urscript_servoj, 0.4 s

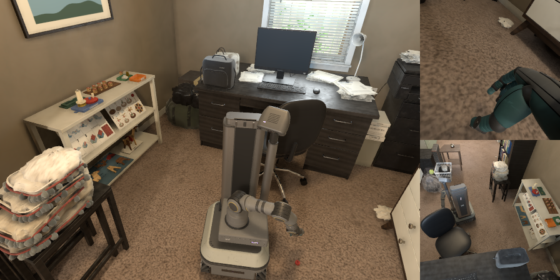R joints -58 65 33 112 -11 -11 -22, -37 398 167, -25 -17 -95, -31 95 -9, 31, tips 13 10 104, 13 69 105, 5 37 63. Torso joints 12. Base. Camera 1087 -14 1644, -82 -12 -56, -14 99 0
servoj([-1.0127, 1.1332, 0.5688, 1.9519, -0.1957, -0.1843, -0.3753])
rq_move(158)
set_thumb([0.013, 0.010, 0.104])
set_index([0.013, 0.069, 0.105])
set_middle([0.005, 0.037, 0.063])
set_torso([0.012])
set_base([0.000, 0.000, 0.0000])

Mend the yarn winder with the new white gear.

servoj([-1.1354, 1.1270, 0.4472, 1.9348, -0.1367, -0.2896, -0.3935])
set_torso([0.013])
set_base([0.000, 0.000, 0.0005])
